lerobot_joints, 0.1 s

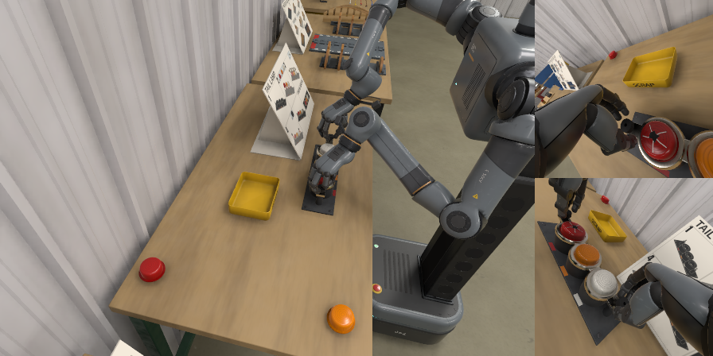R joints 93 57 -108 117 -135 39 -102, 469 -49 83, 0 1 -100, 88 47 0, 17, tips 19 29 123, 25 62 124, 6 64 125, -13 42 57. L joints 4 24 -33 121 -15 -107 80, 471 218 87, -1 0 -100, -66 -75 0, 36, tips 17 -20 123, 26 -73 125, 6 -73 125, -13 -40 67. Torso joints 703. Base. Camera 487 961 767, 15 -72 -68, -97 -23 3
{"right_j1.pos": 92.6, "right_j2.pos": 57.3, "right_j3.pos": -108.3, "right_j4.pos": 116.5, "right_j5.pos": -135.5, "right_j6.pos": 38.8, "right_j7.pos": -102.3, "right_grip.pos": 18, "right_thumb_x.pos": 18.6, "right_thumb_y.pos": 29.3, "right_thumb_z.pos": 123.0, "right_index_x.pos": 24.9, "right_index_y.pos": 62.0, "right_index_z.pos": 123.9, "right_middle_x.pos": 5.6, "right_middle_y.pos": 63.8, "right_middle_z.pos": 125.0, "right_ring_x.pos": -13.5, "right_ring_y.pos": 42.1, "right_ring_z.pos": 56.6, "left_j1.pos": 4.3, "left_j2.pos": 24.0, "left_j3.pos": -32.9, "left_j4.pos": 120.9, "left_j5.pos": -15.0, "left_j6.pos": -106.8, "left_j7.pos": 79.6, "left_grip.pos": 38, "left_thumb_x.pos": 16.6, "left_thumb_y.pos": -20.4, "left_thumb_z.pos": 123.2, "left_index_x.pos": 25.9, "left_index_y.pos": -73.3, "left_index_z.pos": 124.8, "left_middle_x.pos": 5.6, "left_middle_y.pos": -73.1, "left_middle_z.pos": 124.6, "left_ring_x.pos": -13.1, "left_ring_y.pos": -40.3, "left_ring_z.pos": 66.8, "t1.pos": 703.4, "forward.pos": 0.0, "left.pos": 0.0, "turn_left.pos": 0.0}

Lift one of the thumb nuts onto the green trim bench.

{"right_j1.pos": 92.6, "right_j2.pos": 57.3, "right_j3.pos": -108.3, "right_j4.pos": 116.6, "right_j5.pos": -135.5, "right_j6.pos": 38.9, "right_j7.pos": -102.2, "right_grip.pos": 3, "right_thumb_x.pos": 19.0, "right_thumb_y.pos": 39.9, "right_thumb_z.pos": 120.1, "right_index_x.pos": 24.9, "right_index_y.pos": 56.7, "right_index_z.pos": 122.3, "right_middle_x.pos": 5.6, "right_middle_y.pos": 55.2, "right_middle_z.pos": 121.8, "right_ring_x.pos": -13.3, "right_ring_y.pos": 41.3, "right_ring_z.pos": 57.1, "left_j1.pos": 3.9, "left_j2.pos": 24.3, "left_j3.pos": -33.2, "left_j4.pos": 120.8, "left_j5.pos": -15.6, "left_j6.pos": -106.3, "left_j7.pos": 79.9, "left_grip.pos": 38, "left_thumb_x.pos": 16.9, "left_thumb_y.pos": -20.3, "left_thumb_z.pos": 123.3, "left_index_x.pos": 26.0, "left_index_y.pos": -73.3, "left_index_z.pos": 124.8, "left_middle_x.pos": 5.6, "left_middle_y.pos": -73.0, "left_middle_z.pos": 124.6, "left_ring_x.pos": -13.3, "left_ring_y.pos": -40.3, "left_ring_z.pos": 67.1, "t1.pos": 703.4, "forward.pos": 0.0, "left.pos": 0.0, "turn_left.pos": 0.0}
